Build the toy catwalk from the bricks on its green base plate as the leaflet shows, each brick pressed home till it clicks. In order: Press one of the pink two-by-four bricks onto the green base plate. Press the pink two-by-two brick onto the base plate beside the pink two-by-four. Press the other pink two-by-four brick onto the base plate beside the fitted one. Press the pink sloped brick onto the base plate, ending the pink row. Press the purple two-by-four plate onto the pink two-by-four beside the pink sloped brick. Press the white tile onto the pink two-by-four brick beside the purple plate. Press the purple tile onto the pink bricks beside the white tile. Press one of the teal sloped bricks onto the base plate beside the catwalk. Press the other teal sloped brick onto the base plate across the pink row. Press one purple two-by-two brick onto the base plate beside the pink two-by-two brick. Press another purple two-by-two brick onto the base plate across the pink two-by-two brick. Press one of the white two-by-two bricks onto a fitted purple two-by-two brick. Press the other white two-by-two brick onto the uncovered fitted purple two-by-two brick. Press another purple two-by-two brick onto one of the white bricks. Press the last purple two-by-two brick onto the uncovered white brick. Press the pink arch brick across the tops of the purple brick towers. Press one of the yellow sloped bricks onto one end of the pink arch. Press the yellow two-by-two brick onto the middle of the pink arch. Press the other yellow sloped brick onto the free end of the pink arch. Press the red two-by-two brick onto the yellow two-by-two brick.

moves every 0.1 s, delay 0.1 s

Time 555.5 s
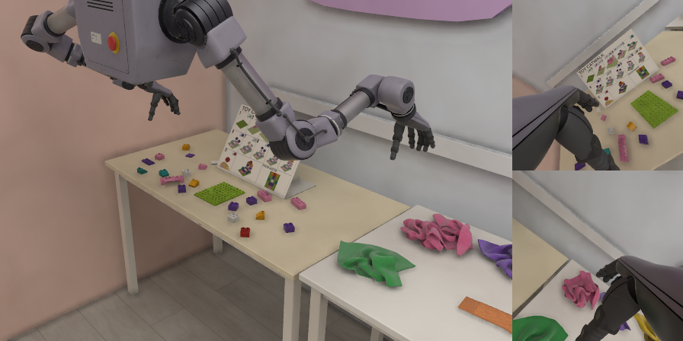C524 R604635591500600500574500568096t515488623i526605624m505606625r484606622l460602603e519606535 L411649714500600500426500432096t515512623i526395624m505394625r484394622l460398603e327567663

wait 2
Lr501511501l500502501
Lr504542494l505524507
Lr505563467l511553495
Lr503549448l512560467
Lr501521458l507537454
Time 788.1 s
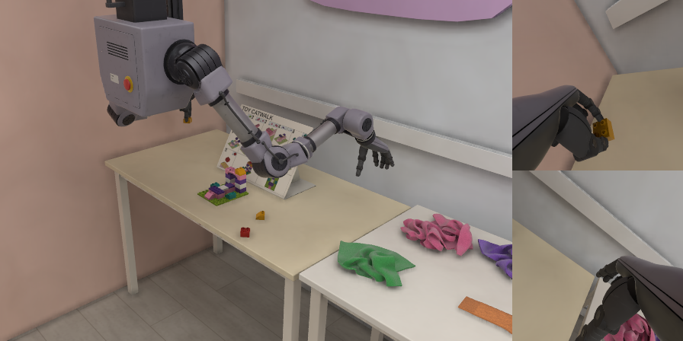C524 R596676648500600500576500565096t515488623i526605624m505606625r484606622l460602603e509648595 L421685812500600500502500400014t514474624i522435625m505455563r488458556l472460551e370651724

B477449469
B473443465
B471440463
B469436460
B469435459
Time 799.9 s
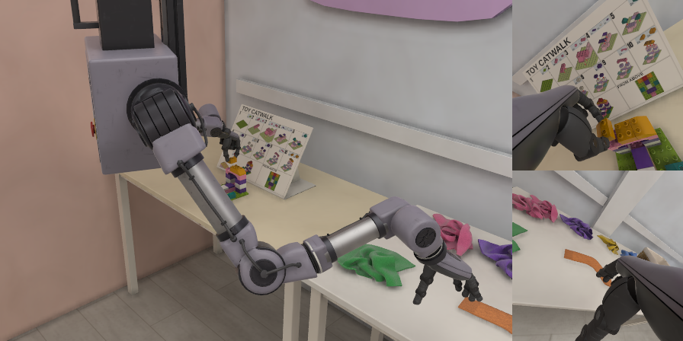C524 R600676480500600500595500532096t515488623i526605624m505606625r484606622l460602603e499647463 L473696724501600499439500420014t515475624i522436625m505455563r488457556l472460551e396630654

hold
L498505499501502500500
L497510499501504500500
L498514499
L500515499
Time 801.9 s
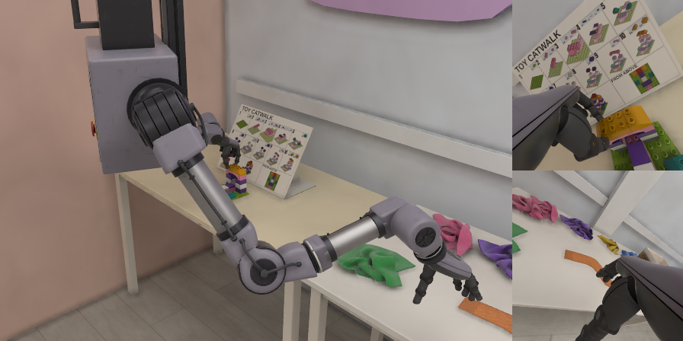C524 R600676480500600500595500532096t515488623i526605624m505606625r484606622l460602603e499647464 L473704724501600501436501423014t515474624i522435625m505455563r488457556l472460551e398635651

hold
L497507497t504473491i498527488
L499504498t501490498i499510497
L499503499t500501500i500500501
L500502500i500499500
L500501500t500501500
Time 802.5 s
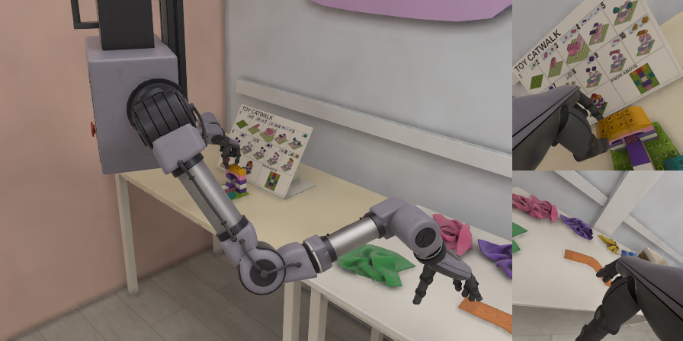C524 R600676480500600500595500532096t515488623i526605624m505606625r484606622l460602603e499648464 L473704723501600500437500423016t513476624i522433626m505455563r488457556l472460551e399636651

L500497500i500500499
L500484498500501500500t501502500i500498500
L501473493500502500500t501506500i500494500m500501503r500501503l500501502
L504475475500506500500t501508500i501491500m500501507r500501505l501502505
L508486456500511500500t501507500i501492500m500502507r500501505l501503506
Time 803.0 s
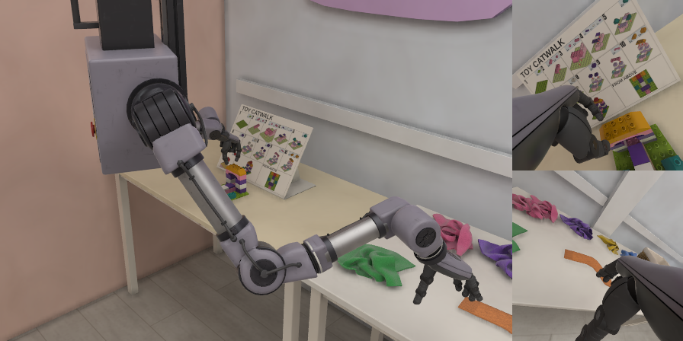C524 R600676480500600500595500532096t515488623i526605624m505606625r484606622l460602603e499647463 L474697721501600500435501424023t514480624i523429626m505456565r488458557l472460552e395631653

L510497444499513500500m500500506r500501505l500502505
L510502443499514500500m500500505r500501505l500500504
L510505443499514500500r500501504
L510508444499514500500
L511510444499513500500r500501501
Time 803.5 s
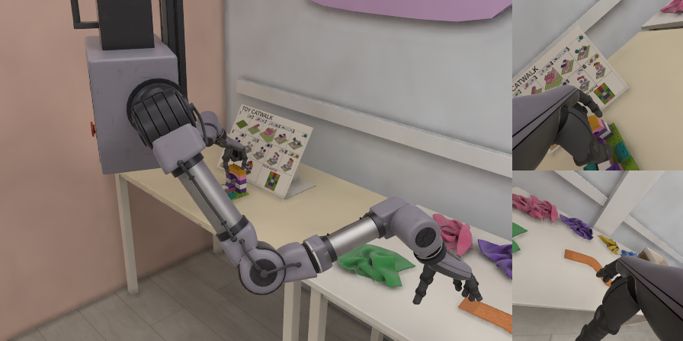C524 R600676480500600500595500532096t515488623i526605624m505606625r484606622l460602603e499647463 L478696693500600500419500441031t515486624i523422626m505457574r489459565l473462559e384629651

L511511444500513500500
L510512444500514500500
L510513445499514500500
L510514446499514500500
L510515447499513500500t500499500
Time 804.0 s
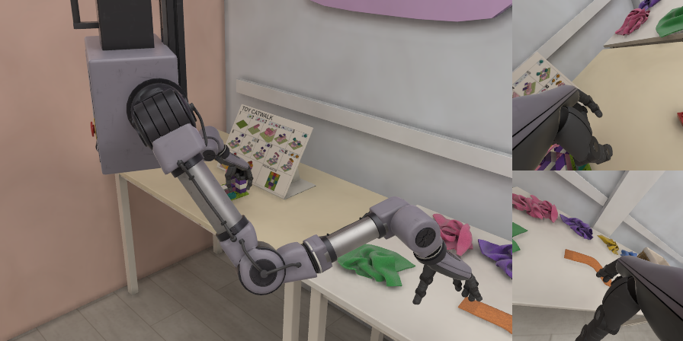C524 R600676480500600500595500532096t515488623i526605624m505606625r484606622l460602603e499647464 L483702664500600500407500462031t515486624i523422626m505457574r489460566l473462559e383644632

L510517446500513500500
L510519447500513500500
L509521452499513500500
L507521461499511500500
L505520472500507500500
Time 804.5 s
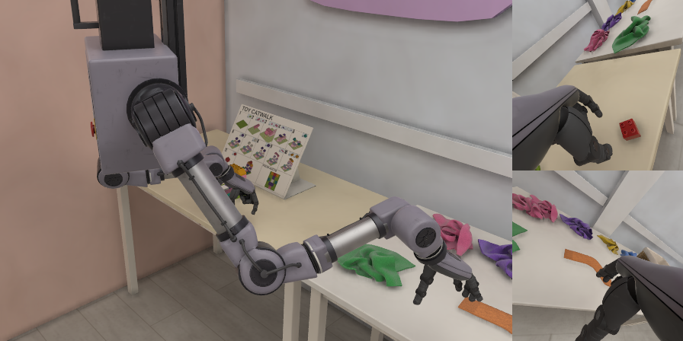C524 R600676479500600500595500532096t515488623i526605624m505606625r484606622l460602603e499647464 L488712637500600500401500485030t515485624i523422626m505457574r489460566l473462559e389658605

L503519482500503500500
L501512491
hold
hold
L500500500
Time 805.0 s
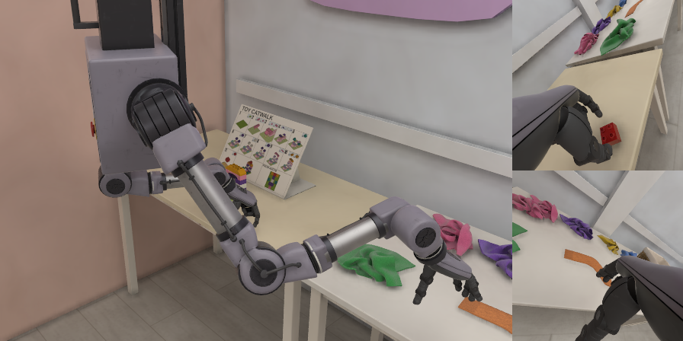C524 R600676480500600500595500532096t515488623i526605624m505606625r484606622l460602603e499647464 L489718631500600500401500489030t515485624i523422626m505457574r489460566l473462559e393660595

L500501500t500498500i500502500
L500508501t500495500i500505500
L500514502i500505500
L500515501t500496500i500506500
L500511500t500496500i500506500
